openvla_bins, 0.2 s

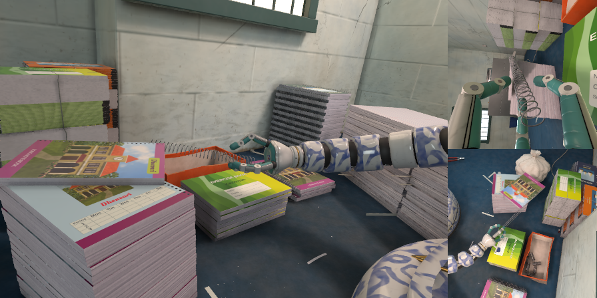R 30 26 755, -98 2 -19, 3 100 -6, 44, tips 0 -30 146, 26 15 146, -26 15 146. Camera 480, 9 -94 -33

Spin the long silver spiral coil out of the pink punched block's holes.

128 127 128 52 130 115 80 128 128 128 128 128 128 128 128 128
